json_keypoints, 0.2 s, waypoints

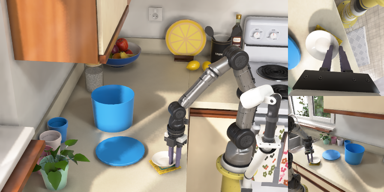R 264 116 31, 0 0 -100, -87 50 0, 19. Camera 244 1577 1101, 9 -88 -47, -99 -10 1
{"arm": {"points": [263.8, 116.6, 151.4, 281.5, 106.6, 31.5, 247.3, 126.4, 31.3]}}

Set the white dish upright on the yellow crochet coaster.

{"arm": {"points": [262.4, 116.4, 148.4, 287.4, 102.2, 28.5, 238.6, 130.5, 28.3]}}
